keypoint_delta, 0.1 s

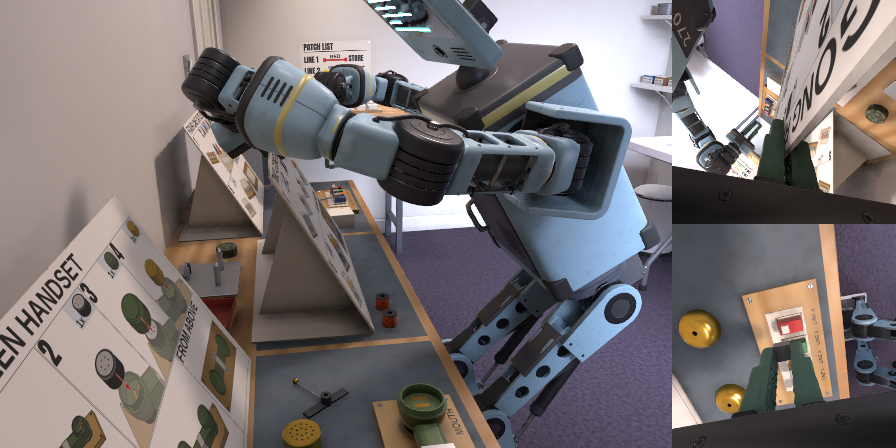R -21 356 1465, 0 100 -1, 99 0 12, 15. L -111 208 934, 30 66 69, -87 49 -9, 3. Base. Camera 460, -1 34 94, 100 3 0

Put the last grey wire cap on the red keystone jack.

R500500500515500502486500499 L499504500506497500498502499 B500500500
